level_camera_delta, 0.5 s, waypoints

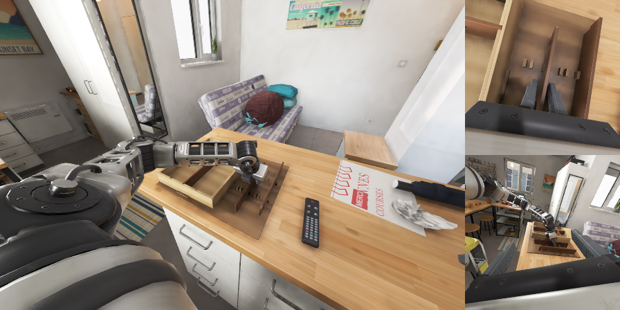R 324 188 128, -82 7 57, 50 -42 76, 110. L 88 441 469, 23 88 41, 87 -1 -49, 22. Base. Camera 472, 0 56 83, 100 0 0

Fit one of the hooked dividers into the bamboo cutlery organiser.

R500500500 L500486500500500500478 B500500500
